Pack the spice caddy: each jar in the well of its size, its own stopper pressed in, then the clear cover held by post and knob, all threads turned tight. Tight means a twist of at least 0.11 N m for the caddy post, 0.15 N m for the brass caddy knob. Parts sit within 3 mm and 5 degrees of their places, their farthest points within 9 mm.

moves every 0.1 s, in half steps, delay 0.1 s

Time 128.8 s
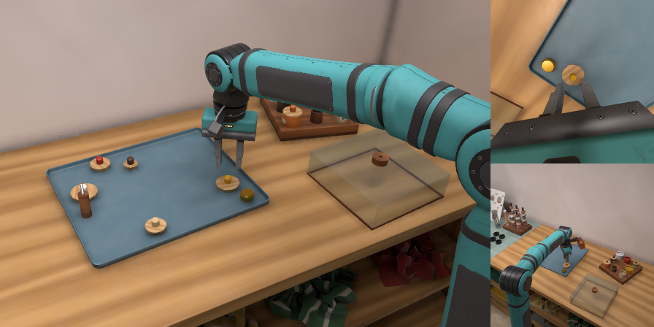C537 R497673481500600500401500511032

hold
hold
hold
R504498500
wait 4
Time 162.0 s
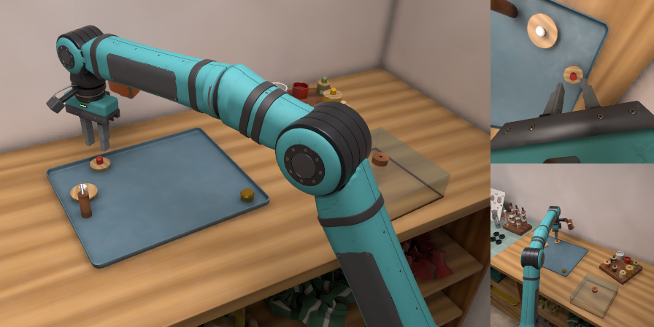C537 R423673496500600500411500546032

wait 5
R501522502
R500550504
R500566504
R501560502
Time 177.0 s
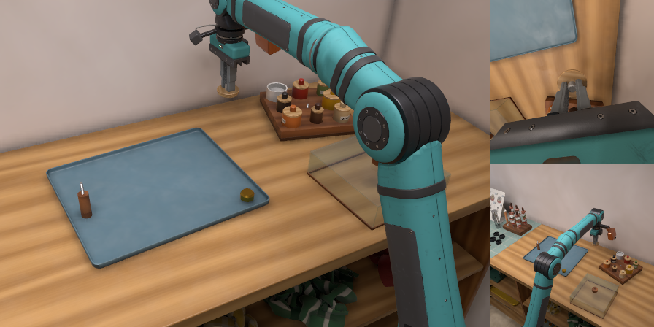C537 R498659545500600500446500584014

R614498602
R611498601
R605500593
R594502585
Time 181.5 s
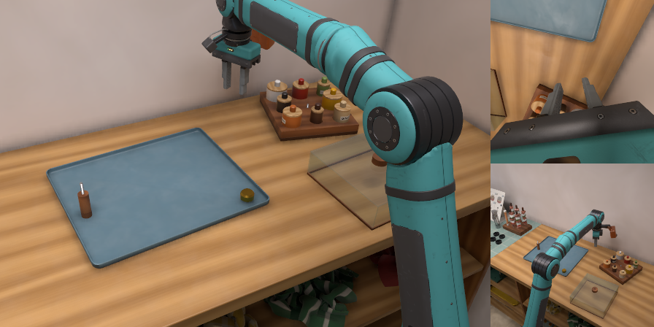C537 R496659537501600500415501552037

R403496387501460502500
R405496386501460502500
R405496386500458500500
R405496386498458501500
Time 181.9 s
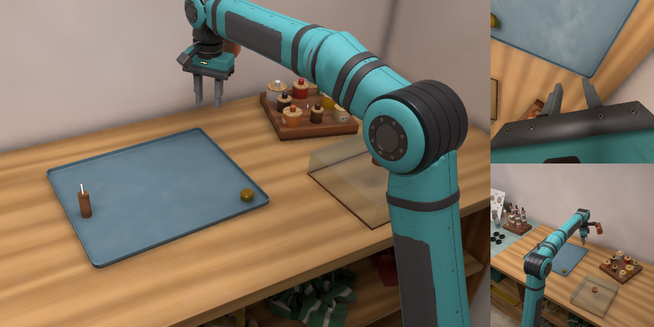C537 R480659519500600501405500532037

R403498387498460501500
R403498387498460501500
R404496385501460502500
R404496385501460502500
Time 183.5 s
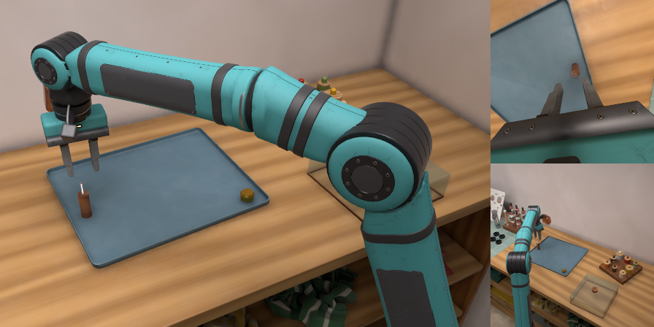C537 R425661455500600500409500459037

R497504495500500500500
hold
hold
hold
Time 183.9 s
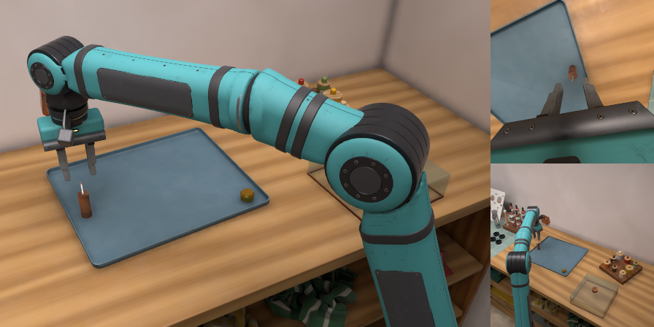C537 R424662454500600500409500459037

R502520499
R500546500
R500578500
R500594500
R502584499
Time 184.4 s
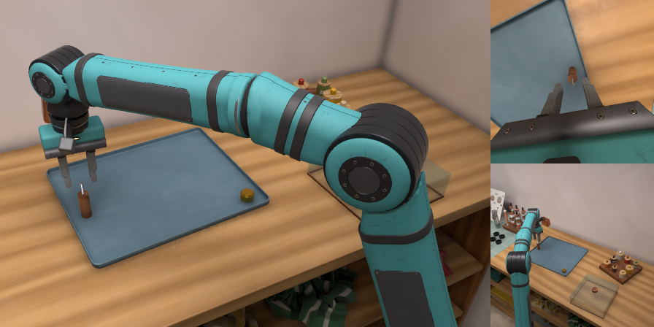C537 R424670455500600500409500459037

R502564499
R502534499
hold
R502502499
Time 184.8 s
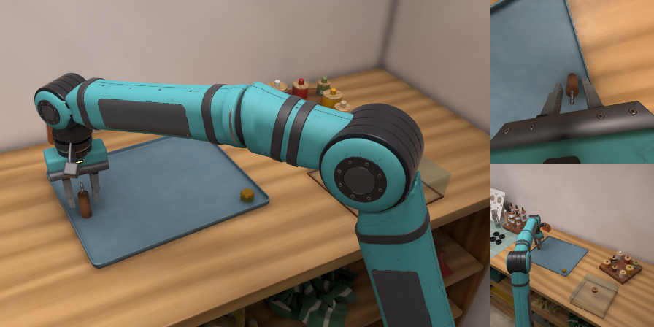C537 R424680455500600500409500459037

R502498499500500500462
hold
hold
hold
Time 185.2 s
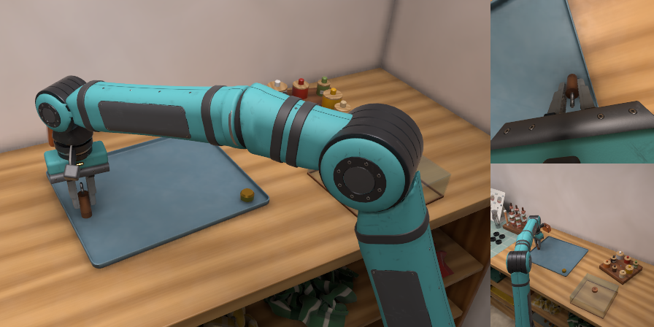C537 R424681455500600500409500459021

R504494498
R504474498
R505446502
R516410510500496500500
R529388521500492500500
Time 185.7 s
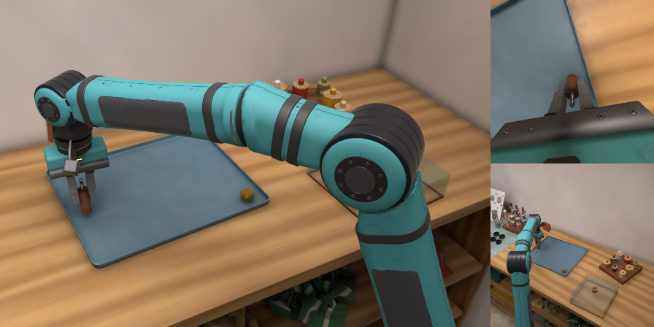C537 R424675455500600500409500459021

R554384540500486500500
R573396557500482500500
R593422574500478500500
R605446584500476500500
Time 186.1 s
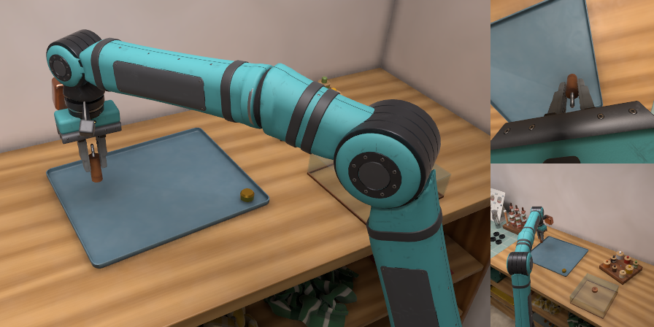C537 R432660462500600500412500452021

R612468589500476500500
R615484592502478499500
R616492594502478499500
R616496594502478499500
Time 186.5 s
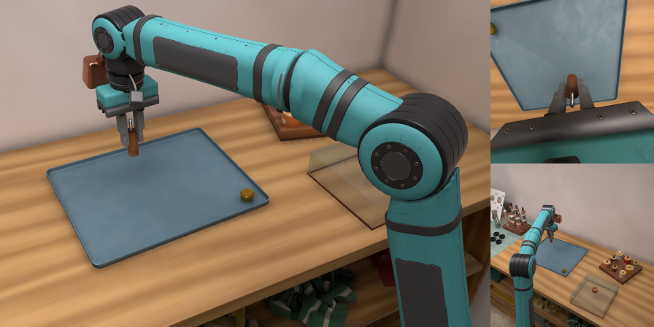C537 R452655478500600500420500440021

R616496594500476500500
R616498594500476500500
R616496594500476500500
R616496594502478499500
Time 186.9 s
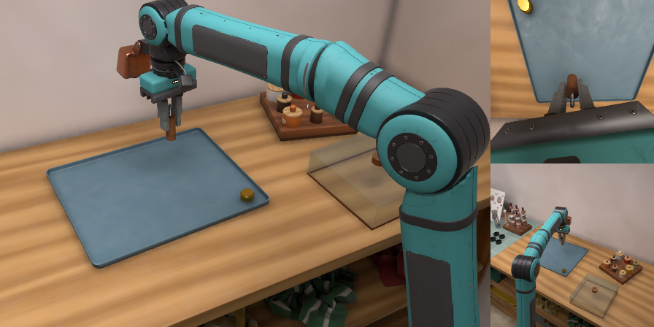C537 R468655492500600499428499431021

R616496594502478499500
R616498594502478499500
R616498594502476499500
R616498594502476499500
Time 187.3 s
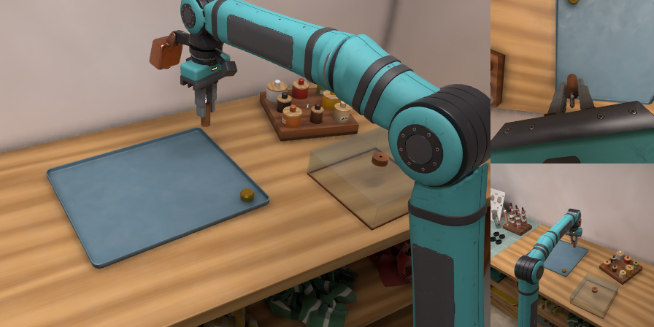C537 R486655507500600500437500422021

R615496592502476499500
R615496592500478500500
R615496592500478500500
R616496594500478500500
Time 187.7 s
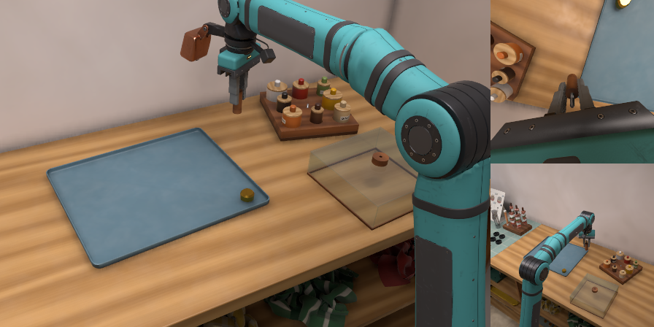C537 R506655524500600500449499414021

R616496594502476499500
R616496594502476499500
R616498594502476499500
R615498592502478499500
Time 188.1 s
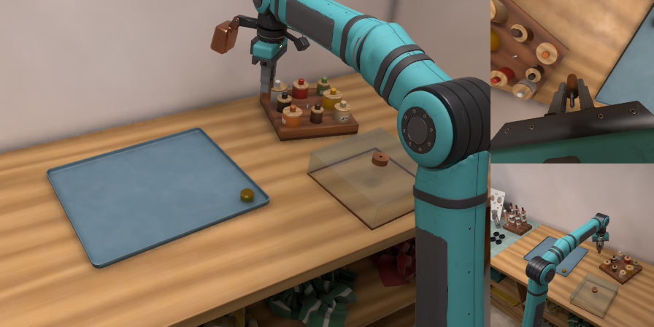C537 R522655538500600500459500409021

R613500591500478500500
R608502587499480498500
R597508577499484498500
R584514565501488497500
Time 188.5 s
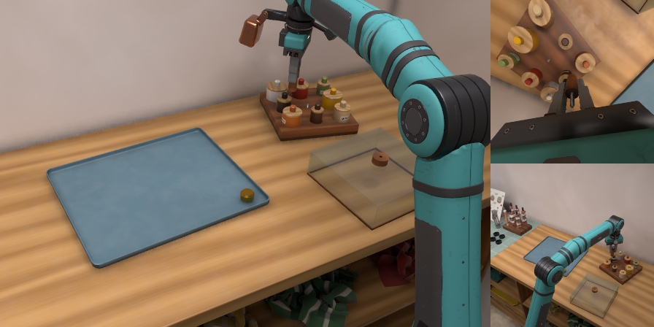C537 R540655553500600500471499404021

R564522548502492499500
R547528535
R529528521
R514522511
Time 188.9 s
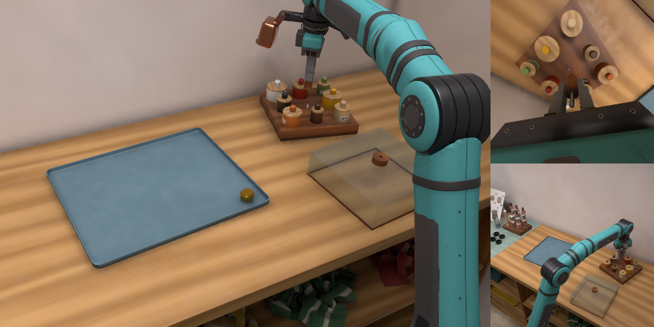C537 R550659561500600500475500403021

R506514504
hold
hold
hold
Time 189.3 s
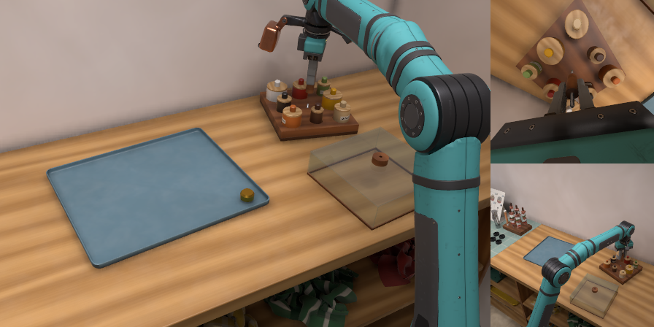C537 R551662562500600500475500403021

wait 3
R499498498
hold
hold
R501520497
R502540499
R502554499
R502552499
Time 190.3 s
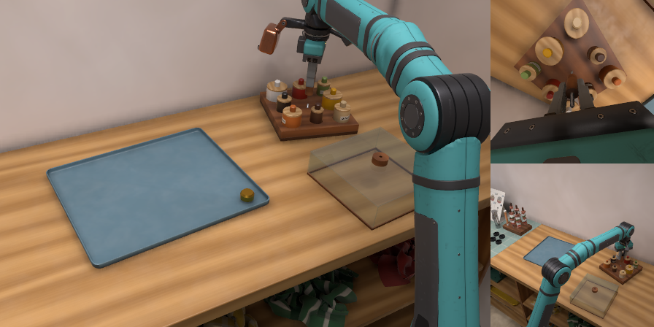C537 R551664562500600500475500403021

R501542497
R501532497
R501520497
hold
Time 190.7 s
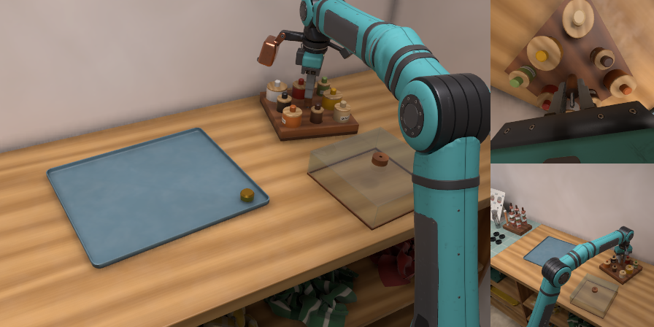C537 R551672562500600500475500403021

hold
hold
R501504497500544500500
R501504497500590500500
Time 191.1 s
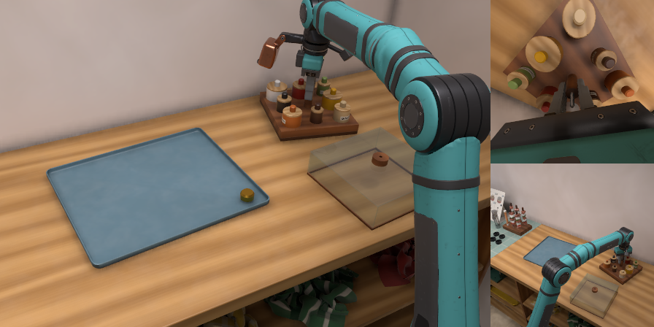C537 R551673562500600500475500403021

R501504497500628500500
R501504497500642500500
R501504497500644500500
R501504497500646500500
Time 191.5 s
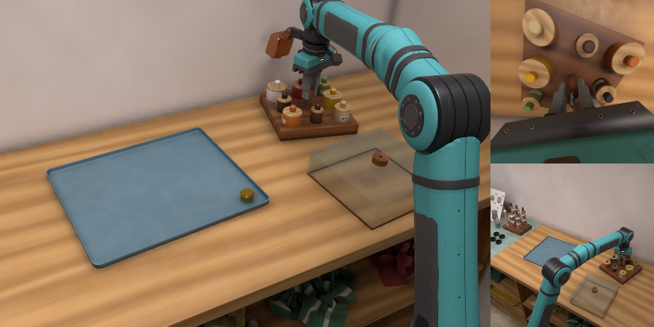C537 R551673562500600500415500447021

R501502497500646500500
R501502497500646500500
R501502497500646500500
R501502497500646500500
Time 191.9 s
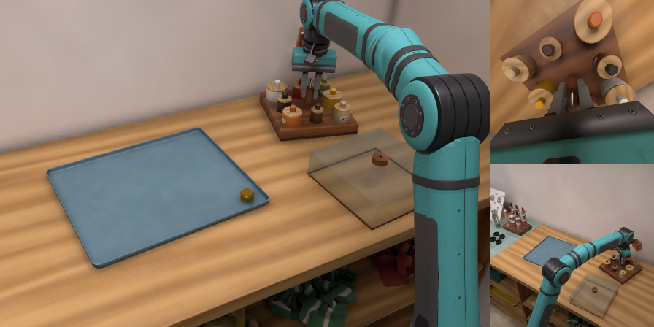C537 R551673562500600500401500515021

R501502497500646500500
R501502497500646500500
R501502497500646500500
R501502497500646500500
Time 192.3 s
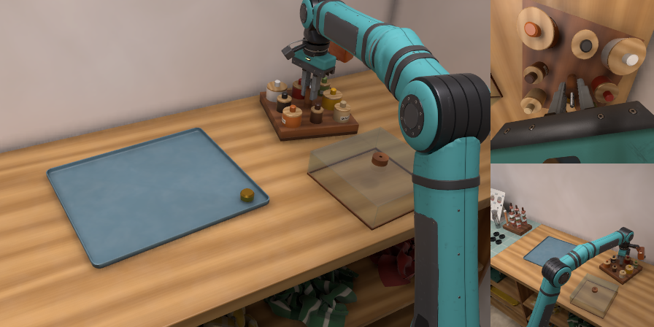C537 R551673562500600500442500581021

R501502497500646500500
R501502497500646500500
R501502497500646500500
R501502497500646500500
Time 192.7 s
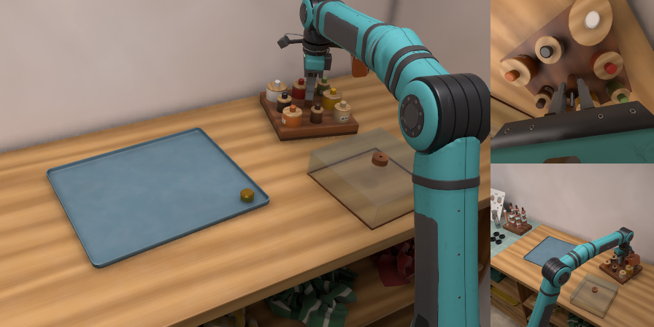C537 R551673562500600500519500598021

R501502497500646500500
R501502497500640500500
R501502497500602500500
R501502497500558500500
